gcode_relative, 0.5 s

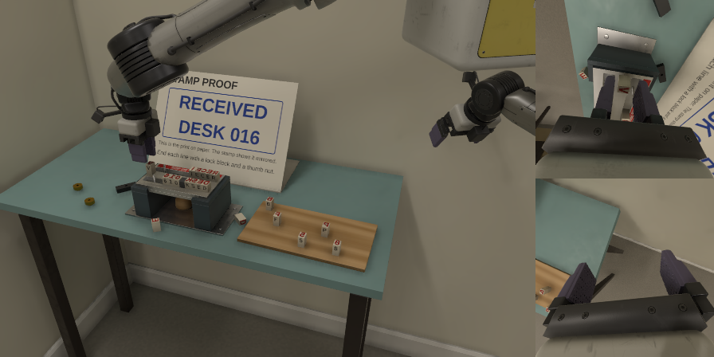R 262 -120 961, 57 0 -82, 0 -100 0, 94. L 438 609 901, 0 0 -100, 87 -50 0, 29. Base. Camera -592 498 1422, 84 -17 -52, -20 -98 0

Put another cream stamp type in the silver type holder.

T2 G91 G1 X0.8 Y-0.4 Z-24.8 A0.0 B0.0 C1.5 S14.2
